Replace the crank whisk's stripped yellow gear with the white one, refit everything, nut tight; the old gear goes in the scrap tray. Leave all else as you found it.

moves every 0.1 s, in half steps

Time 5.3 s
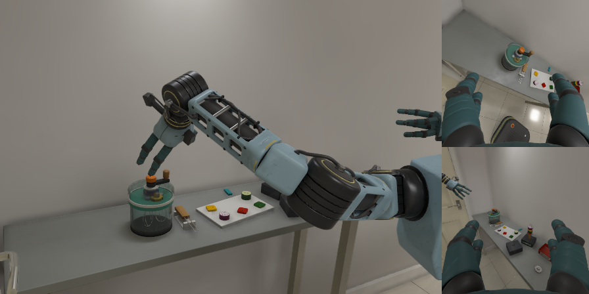C519 R644574539403507523523498597112t519434631i519566631m481566631r481434631e744627505 L473578465477573564562460568112t519566631i519434631m481434631r481566631e546568392

R503500499 L503498499t500499500i500501500m500501500r500499500
Lt500488500i500512500m500512500r500488500
Li500512500m500512500r500488500
Lt500489500i500511500m500511500r500489500
Lt500489500i500511500m500511500r500489500
Lt500489500i500511500m500511500r500489500
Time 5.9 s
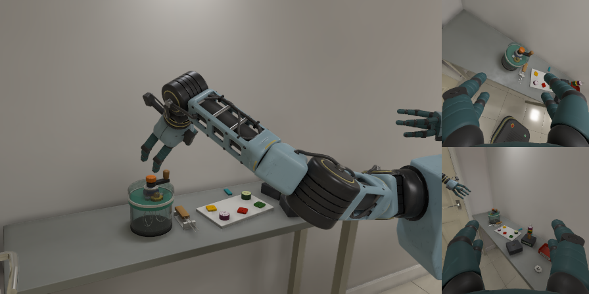C519 R644574539403507523523498597112t519434631i519566631m481566631r481434631e744627505 L473578465477573564562460568088t519551631i519448631m481448631r481552631e546568392

Lt500489500i500511500m500511500r500489500
Lt500489500i500511500m500511500r500489500
Lt500489500i500511500m500511500r500489500
Lt500489500i500511500m500511500r500489500
L504498497t500490500i500511500m500511500r500489500
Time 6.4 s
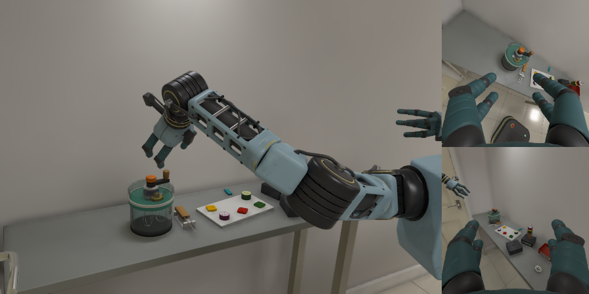C519 R644574539403507523523498597112t519434631i519566631m481566631r481434631e744627505 L473578465477573564562460568054t519534631i519464632m481464632r481536632e546568392

L504496496t500495500i500506500m500506500r500494500
Lt500496500i500505500m500505500r500495500
R504498497 Lt500495499i500506499m500506499r500494499
Lt500488496i500518495m500518495r500482495
Lt500500499i500502500m500502500r500498500
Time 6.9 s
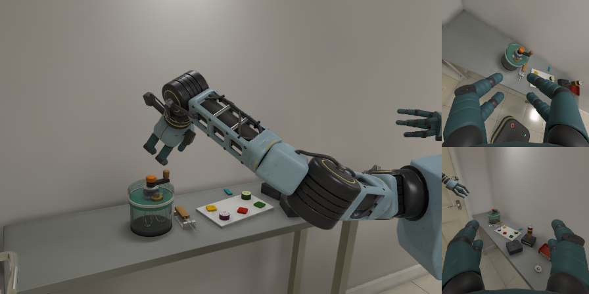C519 R644574539403507523523498597112t519434631i519566631m481566631r481434631e744627505 L473577464477573564562460568032t519523630i519475631m481475631r481525631e546568392

Lt500504501
Lt500506502
R503492499e500492500 L503490499e501492498
R503478499e500478500 L503476499e501478498
R503460499e500462500 L504458497e501460498
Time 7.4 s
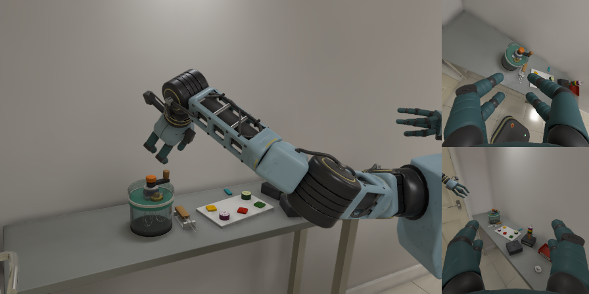C519 R644573539403507523523498597112t519434631i519566631m481566631r481434631e744626505 L473576464477573564562460568037t519527631i519474631m481474631r481526631e546566392

R504444497e498448504 L504444497e500448500
R504432497e498440508 L504432497e499442502
R504436497e499440506 L503434499e499442502
R501442498e499444502 L503440499e500446500
R501446498e500446500 L503444499e500446500
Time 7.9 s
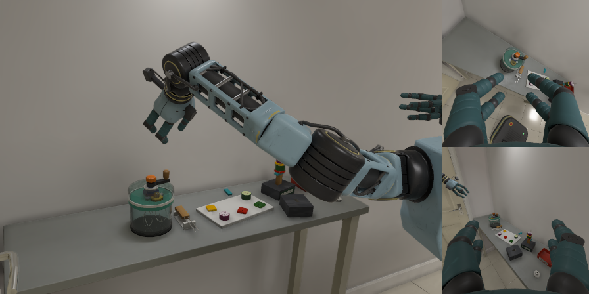C519 R644560539403507523523498597112t519434631i519566631m481566631r481434631e744614506 L473563464477573564562460568037t519527631i519474631m481474631r481526631e546555393

R501446498e501448498 L503446499e501448498
R504442497e500444500 L504442497e500446500
R504444497e501446498 L504444497e501446498
R504444497e500446500 L504442497e501444498
R503448499e501448498 L503446499e503446499
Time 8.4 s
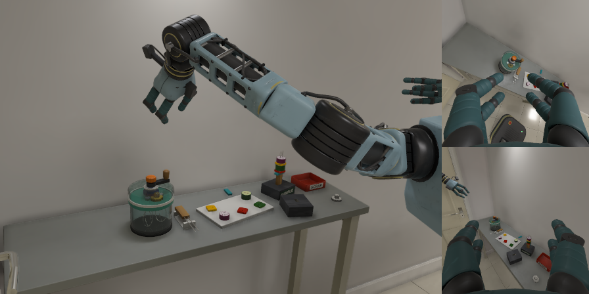C519 R644548539403507523523498597112t519434631i519566631m481566631r481434631e744602506 L473551464477573564562460568037t519527631i519474631m481474631r481526631e546543393

R503454499e503452495 L503452499e502450496
R503468499e503464490 L503468499e503460495
Re502480492 Le502478496
L504494497
hold
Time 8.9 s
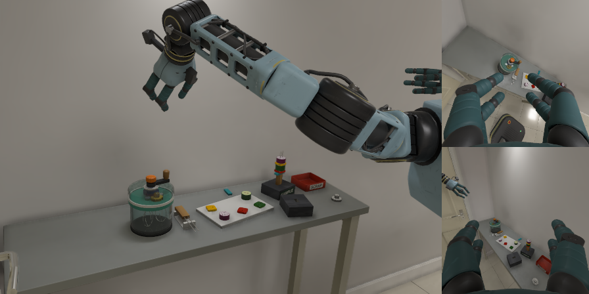C519 R644542539403507523523498597112t519434631i519566631m481566631r481434631e744595505 L473545464477573564562460568037t519527631i519474631m481474631r481527631e546535392

hold
hold
B501502499
B506511497
B514525494
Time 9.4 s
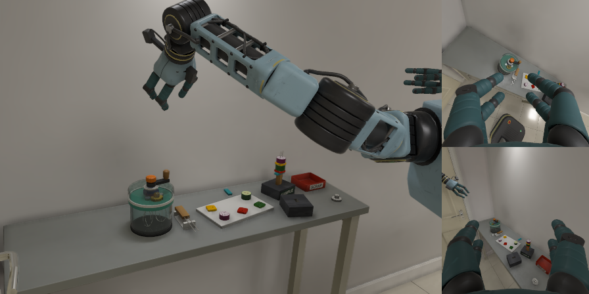C519 R644542539403507523523498597112t519434631i519566631m481566631r481434631e743595505 L474545465477573564562460568037t519527631i519474631m481474631r481527631e544535393

B521539491
B526546489
B527548489
B524543490
B518533492
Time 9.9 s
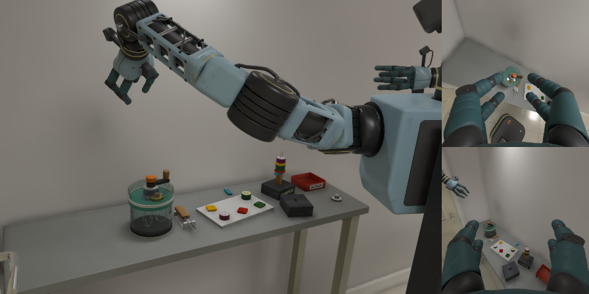C519 R621542549404508526526498596112t519434631i519566631m481566631r481434631e721595510 L447546481480574565564460566037t519527631i519473631m481473631r481527631e519535405

B510519495
hold
hold
hold
hold
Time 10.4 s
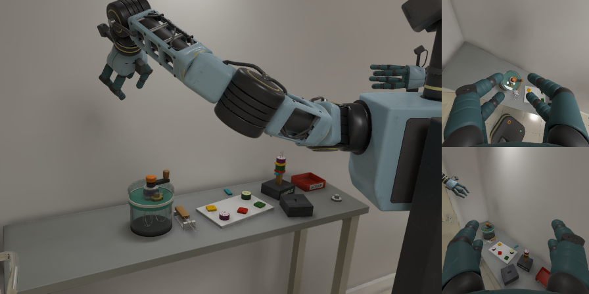C519 R620542549404507527527498596112t519434631i519566631m481566631r481434631e717595511 L446544483480573565565460565037t519527631i519473631m481473631r481527631e514535407

hold
hold
hold
hold
hold
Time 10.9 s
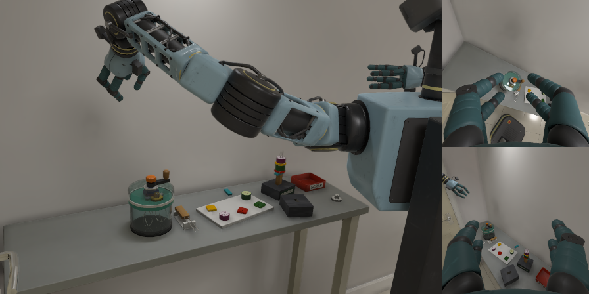C519 R619542550404507527527498596112t519434631i519566631m481566631r481434631e717595511 L445545483480573565565460565037t519527631i519473631m481473631r481527631e514535408

hold
hold
hold
hold
L503498499498502504500
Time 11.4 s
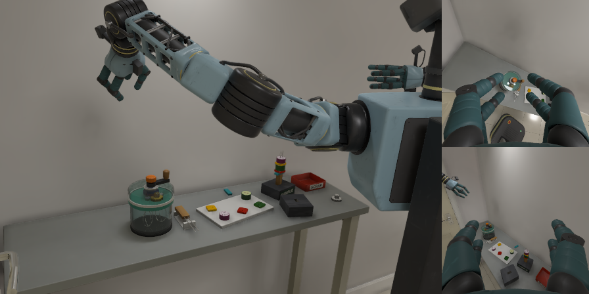C519 R619542550404507527527498596112t519434631i519566631m481566631r481434631e717595511 L445545484480573565565460565037t519527631i519473631m481473631r481527631e514535408

L500502500496504509500
L495506502492510521500
L487512503486516533500
L481516506478524547500
L478518509472532560500
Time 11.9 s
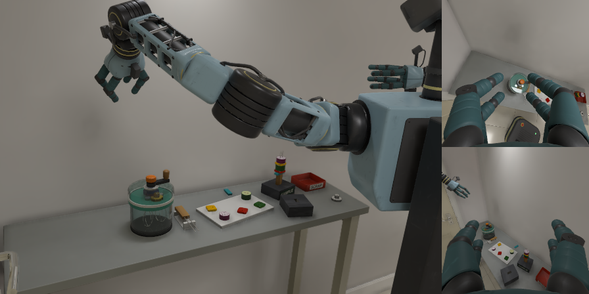C519 R619542550404507527527498596112t519434631i519566631m481566631r481434631e717595511 L442547484473574561576477561037t519527631i519473631m481473631r481527631e514536408

L475518514464540572500e504496497
L475514519456548583500e506494496
L477510524448558595500e506494496
L481504533438568605500e506496496
L489496544429578614500
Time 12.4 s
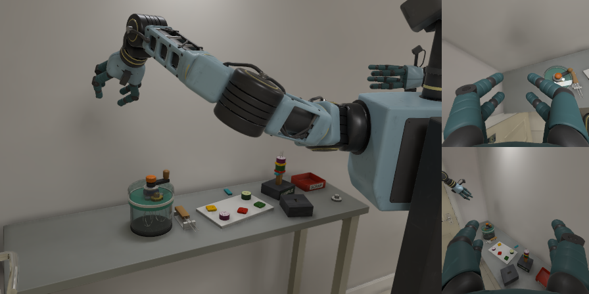C519 R619542550404507527527498596112t519434631i519566631m481566631r481434631e717595511 L436550489448569551585546525037t519527631i519473631m481473631r481527631e514535407

L503490557422588624500
L517480578422592633500
L526468605438592637500
L538456629466590631500e485514508
L551452635498586611500e477520515
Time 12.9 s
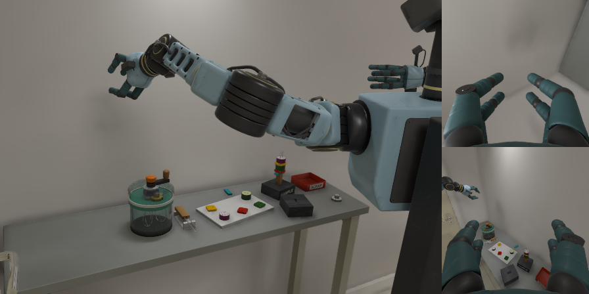C519 R619542550404507527527498596112t519434631i519566631m481566631r481434631e717595511 L437545508432536564501588453037t519527631i519473631m481473631r481527631e514536407

L569456626520584590500e472524520
L588458607531584581500e470526523
L578436568525580602500e473520522
L565424526515574631500e474516525
L558446491501568650500e476512526
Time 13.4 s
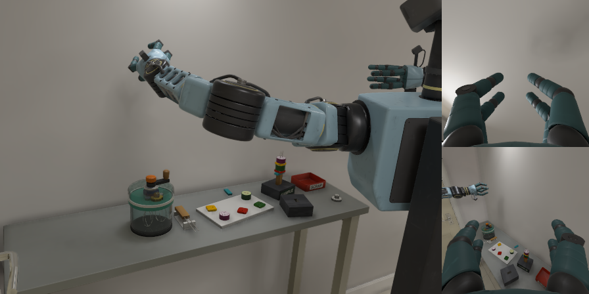C519 R619542550404507527527498596112t519434631i519566631m481566631r481434631e717595511 L453532530475487596420559487037t519527631i519473631m481473631r481527631e508540412

L564502470486570652500e479510525
L589566475474572659500e478514527
L620618493471576673500e477516529
L637646504477582685500e477520529
L625654496485592685500e480516526
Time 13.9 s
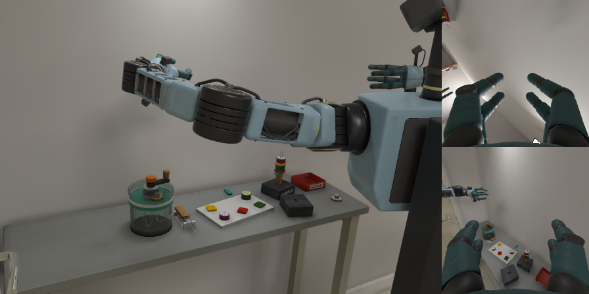C519 R619542550404507527527498596112t519434631i519566631m481566631r481434631e717595511 L475546527536513592424447537037t519527631i519473631m481473631r481527631e504543417

L596650479490600676500e479518528
L561640463492606664500e483514525
L527624455492608650500e482516527
L497606452489606638500e485512526
L477584453486602623500e486512524
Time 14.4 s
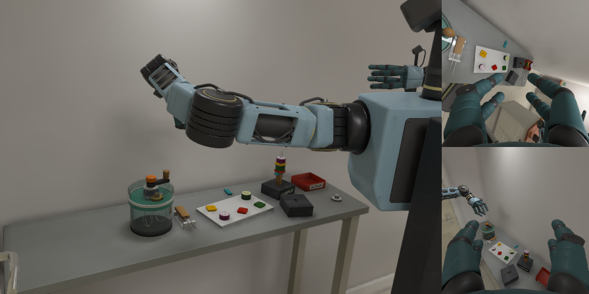C519 R619542550404507527527498596112t519434631i519566631m481566631r481434631e717595511 L488577520541573555553432552037t519527631i519473631m481473631r481527631e500546422

L462562456481596609500e487514522
L452542462478588597500e487508525
L447524467475578586500e489508521
L446510473474568574500e491506518
L451498478476558562500e491508518
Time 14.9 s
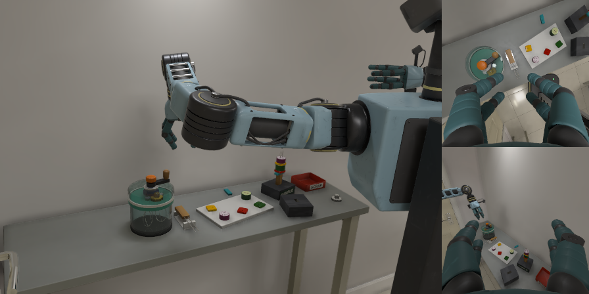C519 R619542550404507527527498596112t519434631i519566631m481566631r481434631e717595511 L479588512507596526599490508037t519527631i519473631m481473631r481527631e498548426

L457494483479548550500e494506513
L467490486482536540500e495506511
L476490490485526530500
L486490493490516520500
L493494496495508511500
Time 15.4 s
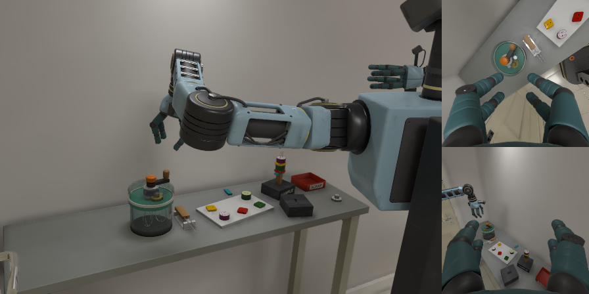C519 R619542550404507527527498596112t519434631i519566631m481566631r481434631e717595511 L469586508481597513594522475037t519527631i519473631m481473631r481527631e497549428

hold
L501498498
hold
hold
L495496502499504497500
L484494505494510495500
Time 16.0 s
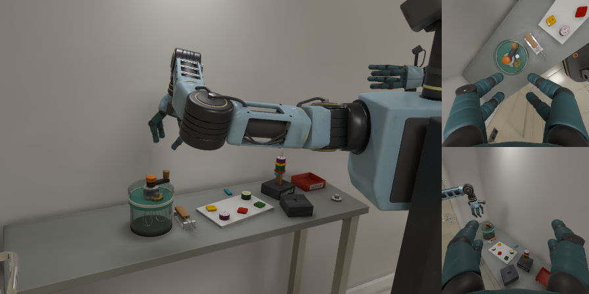C519 R619542550404507527527498596112t519434631i519566631m481566631r481434631e717595511 L468586508480597512593523473037t519527631i519473631m481473631r481527631e497549429

L467502512489518490500
L453516517485526486500
L443536521484530483500
L440552521485532481500
L446570518487530482500
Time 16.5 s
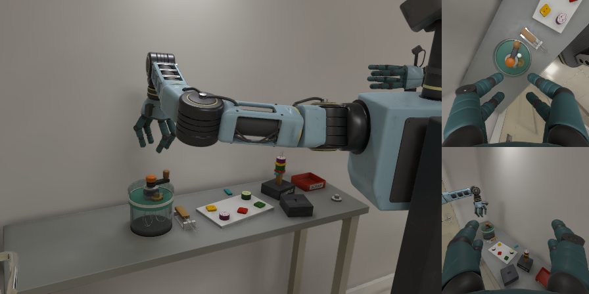C519 R619542550404507527527498596112t519434631i519566631m481566631r481434631e717595511 L459591512492600505589509455037t519527631i519473631m481473631r481527631e493552440

L456584516489526486500
L470586510493518492500
L485578504496510496500
L496558500
L501538498
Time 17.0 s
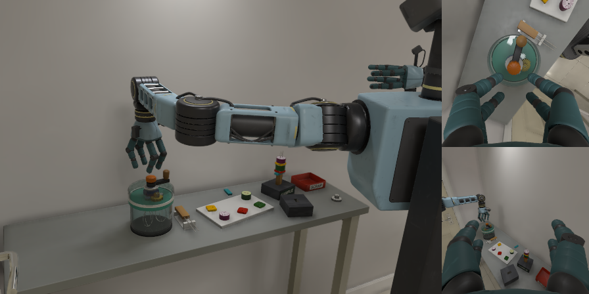C519 R619542550404507527527498596112t519434631i519566631m481566631r481434631e717595511 L452608514501600500583499444037t519527631i519473631m481473631r481527631e491555448

L502520496
hold
hold
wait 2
L502506501
L500518504
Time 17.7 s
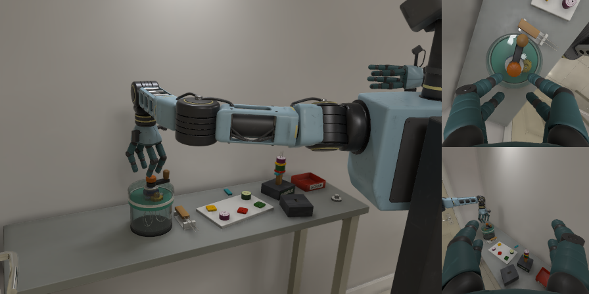C519 R619542550404507527527498596112t519434631i519566631m481566631r481434631e717595511 L452611514500600500583500444037t519527631i519473631m481473631r481527631e491555448

L500534504
L501544503
L503540499
L503528499501500503500
L504514497
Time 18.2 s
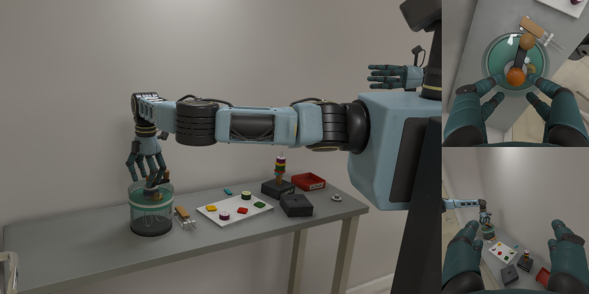C519 R619542550404507527527498596112t519434631i519566631m481566631r481434631e717595511 L452619515500600500583500444037t519527631i519473631m481473631r481527631e491557450

hold
hold
hold
Lt500494500i500507500m500507500r500493500
Lt500488500i500513500m500513500r500487500
Lt500488500i500513500m500513500r500487500
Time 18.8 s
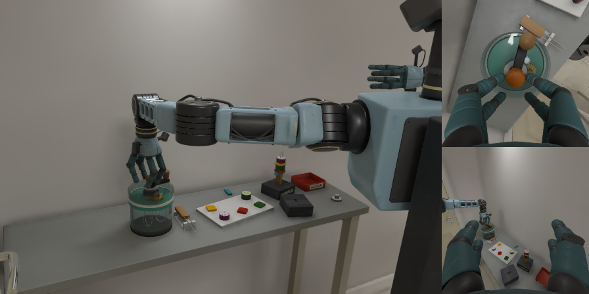C519 R619542550404507527527498596112t519434631i519566631m481566631r481434631e717595511 L452620515499600500583501444031t519524631i519476631m481476631r481524631e491556449

Lt500496499i500507498m500507498r500493498
Lt500485493i500525488m500521489r500479489
Lt500474485i500541473m500534476r500466476
Lt500469481i500545466m500535472r500465472
Lt500467482i500547466m500531476r500469476
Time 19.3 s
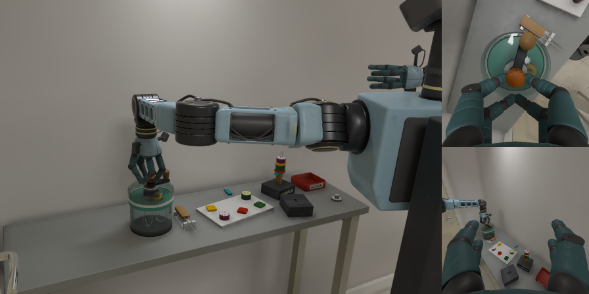C519 R619542550404507527527498596112t519434631i519566631m481566631r481434631e717595511 L452620515499600500583501444021t519519630i519481631m481495626r481505626e491556449

Lt500467482
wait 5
L503494499
hold
hold
L503496499
L503502499
L503508499
L503514499
L501518498
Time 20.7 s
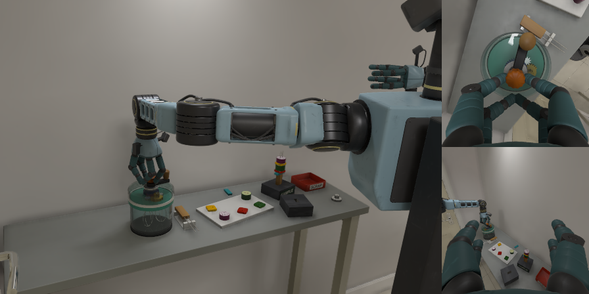C519 R619542550404507527527498596112t519434631i519566631m481566631r481434631e717595511 L452620515499600501583501444021t519519630i519481631m481495626r481505626e491557449

hold
L501514498498496499500
L504512497498484499500
L504512496498472499500
L506512496498462499500
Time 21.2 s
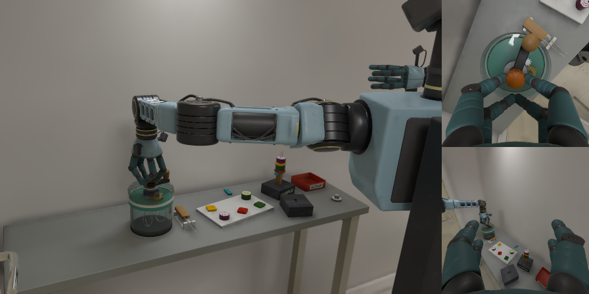C519 R619542550404507527527498596112t519434631i519566631m481566631r481434631e717595511 L452620515500600502588501453021t518519630i519481631m481495626r481505626e491556449

L507512495496458500500
L509510496496454500500
L509510496496454500500t501468483i500547465
L509512496498454499500
L508512497498454499500
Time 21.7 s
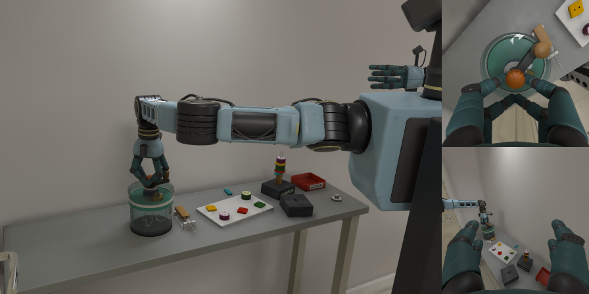C519 R619542550404507527527498596112t519434631i519566631m481566631r481434631e717595511 L453620514499600501598501480021t518518630i519481631m481495626r481505626e491556448

L508512497498454499500
L508510497496454498500
L510510498496456498500
L510512498496456498500
L509512500498456499500
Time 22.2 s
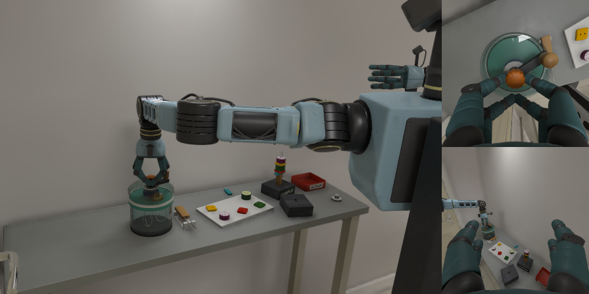C519 R619542550404507527527498596112t519434631i519566631m481566631r481434631e717595511 L455620514499600501599501513021t518518630i519481631m481495626r481505626e492555447

L509512500498454499500
L509512500498454499500
L509510500496458498500
L506510501496470498500
hold
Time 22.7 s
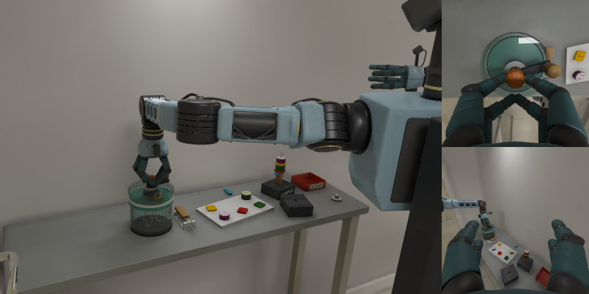C519 R619542550404507527527498596112t519434631i519566631m481566631r481434631e717595511 L456620515499600500590501544021t518518630i519481631m481495626r481505626e492555447

hold
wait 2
L501502498500500500500
L501504498499500497500
L503502499499498497500
L503500499
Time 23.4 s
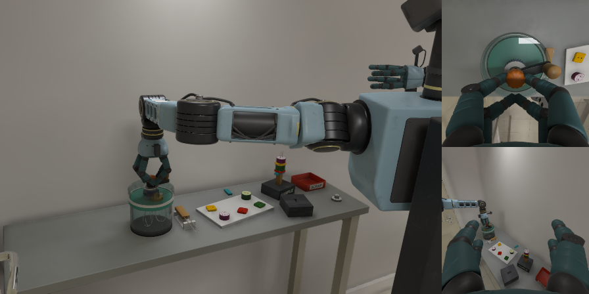C519 R619542550404507527527498596112t519434631i519566631m481566631r481434631e717595511 L456620515499600500589500545021t518519630i519481631m481495626r481505626e492555447

L503500499498498499500
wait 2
Lt500475489i499539476m500524483r500476483
Lt500491497i500515494m500509495r500491495
Lt500501500i500499500m500499500r500501500
Lt500503500i500497500m500497500r500503500
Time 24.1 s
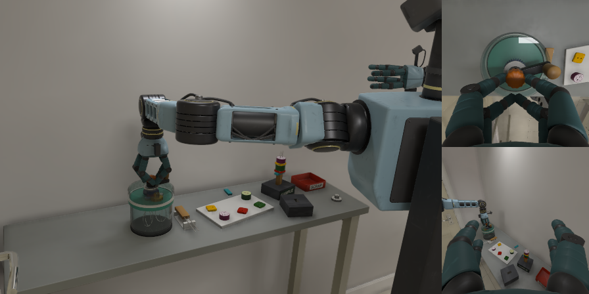C519 R619542550404507527527498596112t519434631i519566631m481566631r481434631e717595511 L456620515500600500589501546024t518520630i519480631m481494626r481506626e492555447

Lt500505500i500496500m500496500r500504500
Lt500508501i500494500m500486503r500514503
Lm500484504r500516504
Lt500502501i500497500m500486504r500514504
Lm500491502r500509502
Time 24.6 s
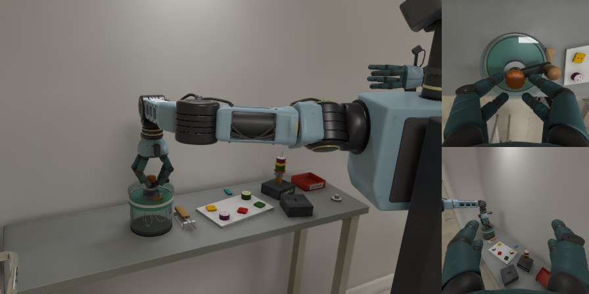C519 R619542550404507527527498596112t519434631i519566631m481566631r481434631e717595511 L456620515500600499589500546038t518528631i519474631m481481629r481519629e492555447

Lm500495501r500505501
hold
hold
Lm500499500r500501500
Lm500499500r500501500
L504500497
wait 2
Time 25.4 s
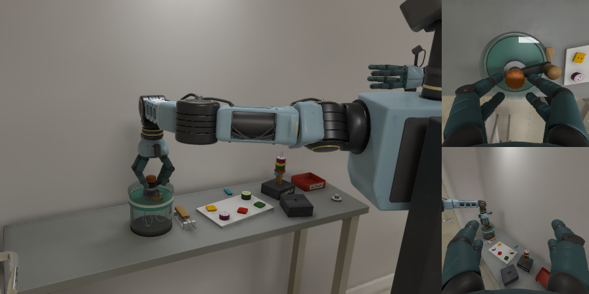C519 R619542550404507527527498596112t519434631i519566631m481566631r481434631e717595511 L456621515500600499589500546037t518527631i519473631m481474631r481526631e492555447

hold
L501486498t501500500
L501472498
L501460498500506500500
L503456499500514500500
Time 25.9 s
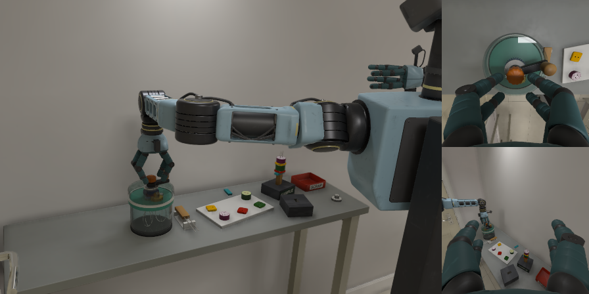C519 R619542550404507527527498596112t519434631i519566631m481566631r481434631e717595511 L456616515500600500590500544037t519527631i519473631m481474631r481526631e492555447

L500464500500530500500
L499474502500542500500
L498484504500550500500
L500490504500552500500
L500492504500554500500
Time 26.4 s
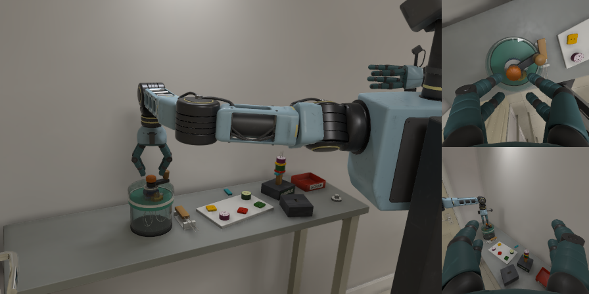C519 R619542550404507527527498596112t519434631i519566631m481566631r481434631e717595511 L456612516500600499598500517037t519527631i519473631m481474631r481526631e492555448

L500492504500554500500
L501494503500554500500
L499494502500552500500
L499496502500552500500
L498496504500552500500
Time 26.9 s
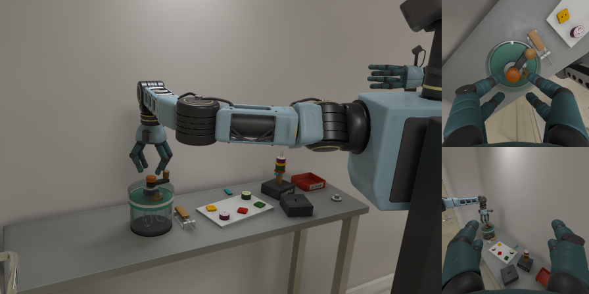C519 R619542550404507527527498596112t519434631i519566631m481566631r481434631e717595511 L455611517500600499596500474037t519527631i519473631m481474631r481526631e491555449

L498496504502554501500
L500496504502554501500
L501496503500554500500
L501498503500552500500
L501498503500552500500
